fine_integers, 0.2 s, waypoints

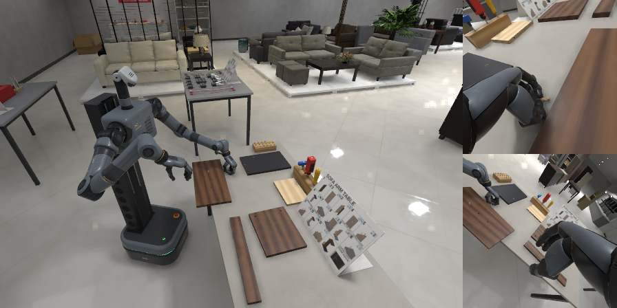R 494 -340 1105, 1 1 -100, 82 58 1, 41, tips 17 18 123, 26 76 124, 6 75 124, -15 76 121. L 594 190 718, -19 -29 -94, -96 25 11, 0, tips 17 -36 107, 25 -54 108, 6 -44 72, -13 -40 64. Base. Camera 927 -1120 1799, -19 81 -56, 98 22 -1
49369,-33960,110504,14465,27872,134,4143,1661,1767,12335,2618,7580,12431,560,7539,12408,-1519,7612,12122,59359,18998,71816,17416,-21976,1637,0,1742,-3564,10679,2458,-5389,10810,560,-4416,7221,-1315,-4022,6430,0,0,0

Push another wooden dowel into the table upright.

49391,-33950,110500,14466,27873,132,4157,1664,1749,12336,2571,7587,12428,560,7542,12404,-1556,7611,12119,59400,19019,71750,17415,-21977,1645,7,1749,-3849,10572,2455,-5071,10750,560,-4416,6921,-1315,-4022,6130,5,0,0
